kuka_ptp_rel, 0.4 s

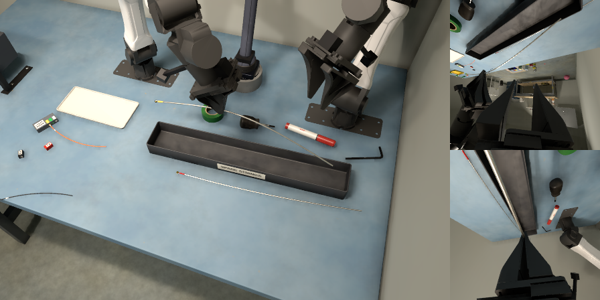R joints 52 9 86 59 70 -34, 267 27 970, -2 54 -84, -100 -2 1, 1. L joints 15 -41 111 69 76 -22, 234 230 1038, 57 -39 -72, 64 76 9, 36. Camera 768 251 1592, -53 -23 -82, -34 94 -4

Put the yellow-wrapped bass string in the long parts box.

R: GRIP(0.0)
L: PTP_REL {A1 -9.39, A2 -3.99, A3 -6.09, A4 5.88, A5 10.44, A6 19.39}
L: GRIP(39.3)
